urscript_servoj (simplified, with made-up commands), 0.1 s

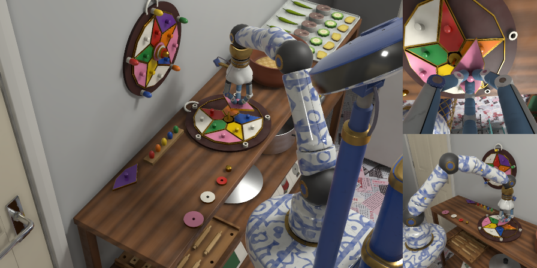R joints 29 34 2 84 0 63 89, 524 -234 926, 0 2 -100, -43 -90 -1, 7, tips 0 -11 147, 11 7 146, -10 6 146. Torso joints 471. Base. Camera -392 997 2179, 48 -55 -68, -75 -66 0
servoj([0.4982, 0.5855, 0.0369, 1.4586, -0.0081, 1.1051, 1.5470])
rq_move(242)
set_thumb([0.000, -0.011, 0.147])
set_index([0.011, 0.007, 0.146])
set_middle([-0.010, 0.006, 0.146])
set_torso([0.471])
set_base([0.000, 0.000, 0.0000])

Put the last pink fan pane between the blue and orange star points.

servoj([0.5530, 0.6378, 0.0193, 1.3774, -0.0061, 1.1363, 1.6487])
rq_move(255)
set_thumb([0.000, 0.002, 0.140])
set_index([-0.005, -0.004, 0.136])
set_middle([0.004, -0.002, 0.137])
set_base([0.000, 0.000, 0.0001])
